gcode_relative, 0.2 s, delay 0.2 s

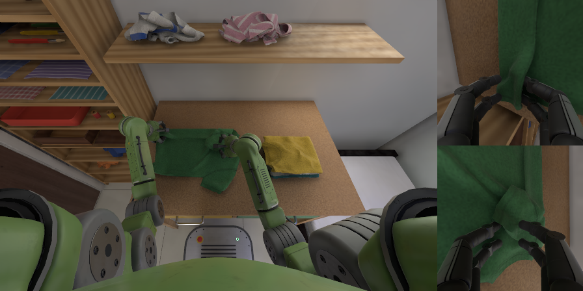R 525 -27 837, 52 29 -80, 84 0 55, 29, tips 19 -23 147, 18 22 147, -18 22 147, -18 -22 147. L 612 305 834, 54 -4 -84, -84 0 -54, 29, tips 18 23 146, 18 -23 147, -18 -22 147, -18 22 147. Base. Head 0 57. Camera 103 1 1502, 54 0 -84, 0 -100 0

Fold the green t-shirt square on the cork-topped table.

T1 G91 G1 X-8.4 Y-0.4 Z3.5 A0.0 B2.7 C0.0 S36.6
T1 M100 (thumb) 0.0 -1.0 0.0
T1 M100 (index) 0.0 2.4 0.0
T1 M100 (middle) 0.0 2.3 0.0
T1 M100 (ring) 0.0 -2.4 0.0
T2 G91 G1 X-8.3 Y-1.6 Z3.8 A-0.1 B2.8 C0.0 S38.2
T2 M100 (thumb) 0.0 2.4 0.0
T2 M100 (index) 0.0 -1.2 0.1
T2 M100 (middle) 0.0 -1.1 0.1
T2 M100 (ring) 0.0 2.6 0.0
